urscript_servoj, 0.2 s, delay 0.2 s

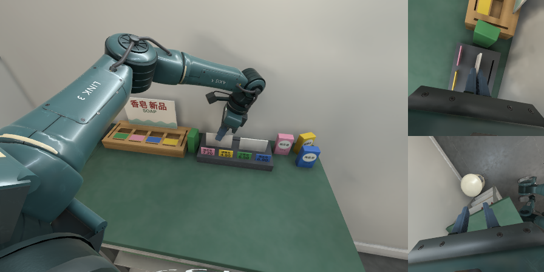R joints 84 57 -71 115 -99 102 147, 445 -263 184, 20 -8 -98, -98 3 -20, 32. L joints 100 23 -119 68 -82 89 151, 548 239 77, -12 33 -94, 94 35 0, 3. Torso joints 346. Base. Head 30 40. Camera 103 42 484, 66 38 -64, 50 -87 0
servoj([1.4745, 1.0025, -1.2310, 2.0092, -1.7236, 1.7852, 2.5609]) # right
rq_move(180) # right
servoj([1.7453, 0.4060, -2.0743, 1.1833, -1.4260, 1.5519, 2.6414]) # left
rq_move(248) # left
set_torso([0.346])
set_base([0.000, 0.000, 0.0000])
set_head([0.5227, 0.6996])

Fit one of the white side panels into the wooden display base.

servoj([1.7791, 0.4149, -2.0633, 1.1978, -1.4163, 1.5818, 2.6298]) # left
rq_move(247) # left
set_head([0.5212, 0.6997])
